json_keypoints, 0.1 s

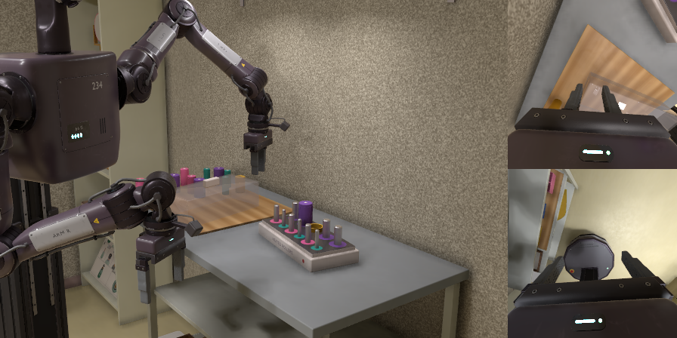R 369 -66 54, 0 0 -100, 0 -100 0, 110. L 253 623 132, 0 0 -100, 0 -100 0, 36. Base. Camera 1056 -1012 605, -43 87 -25, 89 45 0
{"right": {"points": [369.2, -65.7, 173.8, 369.0, -0.9, 53.7, 368.9, -130.9, 53.9]}, "left": {"points": [253.7, 623.1, 251.6, 253.2, 594.6, 131.7, 253.3, 651.1, 131.6]}, "base": [0.0, 0.0, 0.000]}

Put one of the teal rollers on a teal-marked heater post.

{"right": {"points": [369.2, -65.7, 174.1, 369.1, -0.8, 54.0, 369.1, -130.8, 54.1]}, "left": {"points": [212.2, 655.9, 246.7, 211.4, 627.7, 126.6, 211.4, 684.2, 126.7]}, "base": [0.0, -0.1, 0.000]}
